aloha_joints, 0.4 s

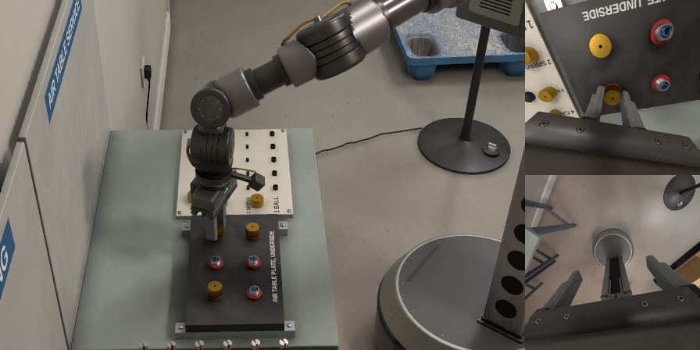R joints 122 10 -84 137 -73 29 -137, 310 -65 1236, 0 0 -100, 0 -100 0, 110. L joints 61 77 -98 43 -60 21 -104, 295 805 915, 0 0 -100, -24 97 0, 28. Torso joints 868. Camera -546 1775 2088, 47 -62 -63, -80 -60 1
[1.068, 1.351, -1.705, 0.750, -1.040, 0.361, -1.818, 0.25, 2.132, 0.174, -1.468, 2.386, -1.269, 0.511, -2.390, 1.00, 0.868]

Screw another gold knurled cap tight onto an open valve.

[1.210, 1.356, -1.956, 0.802, -0.943, 0.423, -2.624, 0.18, 2.129, 0.173, -1.471, 2.387, -1.269, 0.506, -2.390, 1.00, 0.870]
